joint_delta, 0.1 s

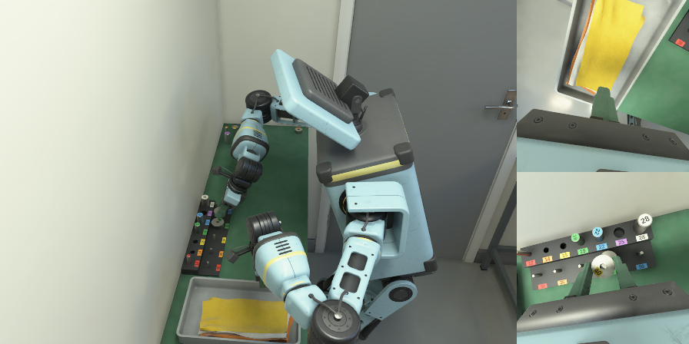R joints 109 21 -102 114 -126 83 -81, 480 -44 90, 49 -1 -87, -1 -100 0, 39. L joints 105 78 -80 142 -87 94 -106, 304 309 152, 0 0 -100, 17 -99 0, 0. Torso joints 455. Base. Camera 244 1122 1148, 7 -79 -60, -100 -9 0

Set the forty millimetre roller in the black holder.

R490443504449500502505490 L500500500500500499500500 B500500500
